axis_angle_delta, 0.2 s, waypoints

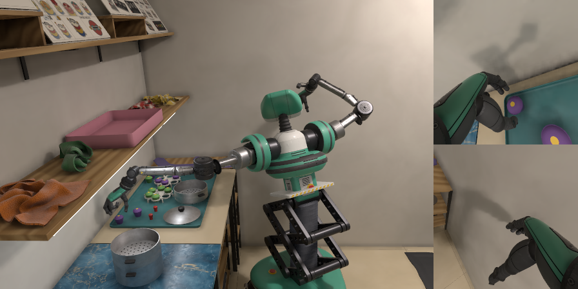R 418 -325 344, 1 0 -100, 100 0 1, 96, tips 15 -12 123, 21 106 124, 4 106 125, -13 107 122, -28 104 102. L 217 911 71, 0 0 -100, -24 -97 0, 57, tips 15 -11 124, 24 -83 126, 7 -83 125, -10 -40 66, -22 -39 59. Base. Camera -1439 1052 885, 88 -36 -31, -41 -91 -8

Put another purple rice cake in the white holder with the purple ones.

right position: 0.0 0.0 0.0
left position: 0.0 0.3 -0.2; rotation: 1.00 0.05 0.00 0.4; gripper: 5.7; thumb: 0.0 0.0 0.0; index: 0.0 0.0 0.0; middle: 0.0 0.0 0.0; ring: 0.0 0.0 0.1; little: 0.0 0.0 0.0
base: 0.0 0.0 0.0
